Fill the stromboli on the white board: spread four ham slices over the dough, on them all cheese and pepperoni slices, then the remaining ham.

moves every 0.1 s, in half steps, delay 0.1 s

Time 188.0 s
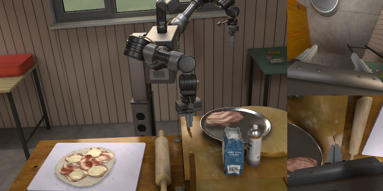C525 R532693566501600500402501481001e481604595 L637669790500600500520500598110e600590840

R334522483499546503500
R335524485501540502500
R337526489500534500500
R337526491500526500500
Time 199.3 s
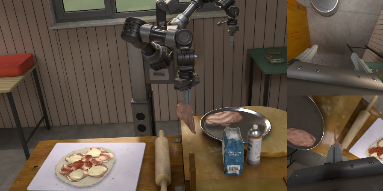C525 R532668574501600501418501443001e479587608 L637669790500600500520500598110e600590840

R361528455499570503500
R361530459499570503500
R357532465499572503500
R350532475499572503500
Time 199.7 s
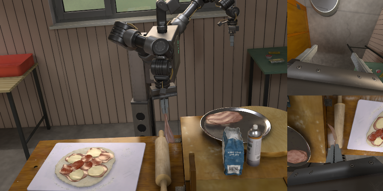C525 R505673565501600501401501485001e465592612 L637669790500600500520500598110e600590840

R341536483499568503500
R332540489499562503500
R325544496499552503500
R323546503499540503500
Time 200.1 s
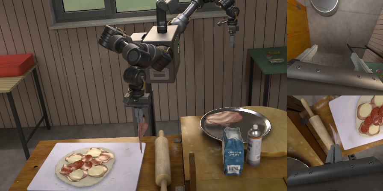C525 R476680562501600501404501530001e452597617 L637669790500600500520500598110e600590840

R323546512
R327548521499510503500
R330556529
R337566536
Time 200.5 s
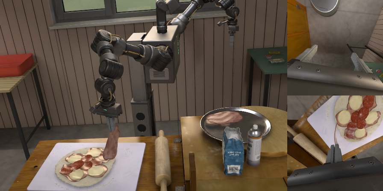C525 R444689563502600501411501546001e442603624 L637669790500600500520500598110e600590840

R359580540
R380592544500500504500e456566523
R398596546
R405594547
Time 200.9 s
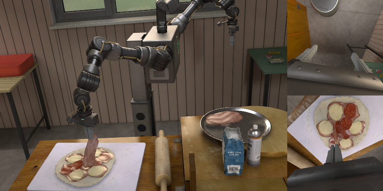C525 R416704571501600500412501547001e434613628 L637669790500600500520500598110e600590840

R407590548
R407588548
R407582548
R412572544e483574505
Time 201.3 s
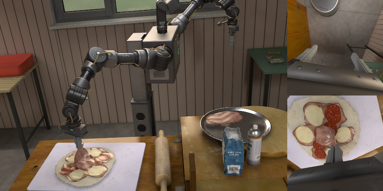C525 R399722580501600500412501547001e428627630 L637669790500600500520500598110e600590840

R428554535
R448534526499500503517
R471514514
hold
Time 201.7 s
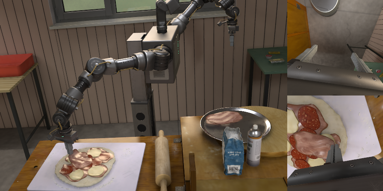C525 R385733587501600500412501547001e425639631 L637669790500600500520500598110e600590840

hold
hold
hold
hold
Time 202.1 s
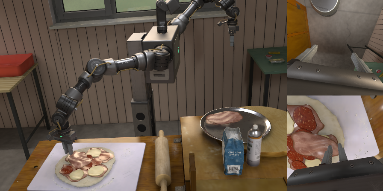C525 R384734588500600500412500547018e425639631 L637669790500600500520500598110e600590840

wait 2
R506484498504500505503
R517464495508500509508
R544434486514500518500
R573418478521500524500
